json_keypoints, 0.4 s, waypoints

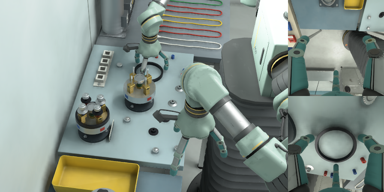R 458 -246 23, 0 0 -100, -30 -95 0, 123, tips 0 -69 146, 61 35 147, -60 35 147. L 329 412 329, 0 0 -100, 45 -89 0, 142, tips 0 82 147, 71 -41 147, -71 -41 147. Base. Camera 429 1178 1266, 2 -71 -70, -100 -5 2
{"right": {"points": [458.9, -246.4, 142.9, 479.7, -178.4, 22.8, 437.2, -314.5, 23.0], "thumb": [0.0, -68.9, 146.4], "index": [60.6, 34.7, 146.7], "middle": [-60.0, 34.7, 146.6]}, "left": {"points": [329.0, 411.8, 448.8, 365.0, 339.5, 328.6, 292.5, 484.5, 329.0], "thumb": [0.0, 82.0, 146.6], "index": [71.1, -41.1, 146.5], "middle": [-71.1, -41.0, 146.5]}, "base": [0.0, 0.0, 0.000]}

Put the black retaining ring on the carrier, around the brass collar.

{"right": {"points": [458.9, -246.3, 134.7, 478.7, -182.4, 14.7, 438.7, -310.1, 14.7], "thumb": [0.0, -65.0, 146.5], "index": [54.3, 31.7, 146.7], "middle": [-57.2, 33.3, 146.5]}, "left": {"points": [329.2, 411.6, 448.8, 365.1, 339.4, 328.5, 292.6, 484.4, 329.1]}}
